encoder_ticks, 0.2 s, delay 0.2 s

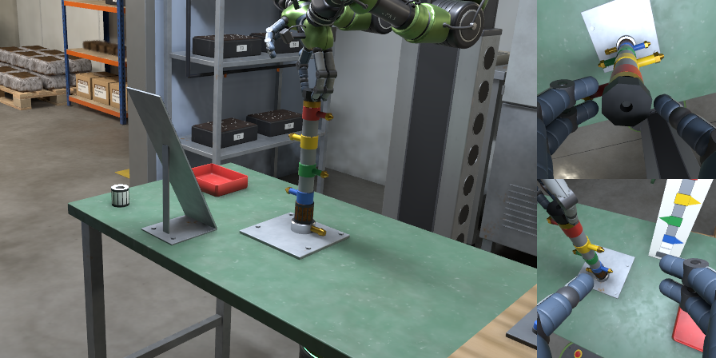R joints 12 -23 132 60 -95 47, 427 -133 385, 69 32 -64, 42 -91 0, 57, tips 0 -38 145, 12 37 146, -12 37 146. L joints -14 19 91 43 -110 97, 531 35 328, 0 0 -100, -39 -92 0, 48, tips 0 33 145, 12 -32 146, -12 -32 146. Torso joints 793. Base. Camera 1545 848 563, -70 -64 -32, -69 73 5
2188,1787,3546,2736,969,2583,57,0,-38,145,12,37,146,-12,37,146,1887,2261,3084,2535,792,3150,48,0,33,145,12,-32,146,-12,-32,146,793,0,0,2048

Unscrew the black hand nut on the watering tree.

2188,1787,3546,2736,969,2583,58,0,-38,145,12,37,146,-12,37,146,1887,2261,3084,2534,793,3150,27,0,24,145,12,-24,146,-12,-24,147,793,0,0,2048
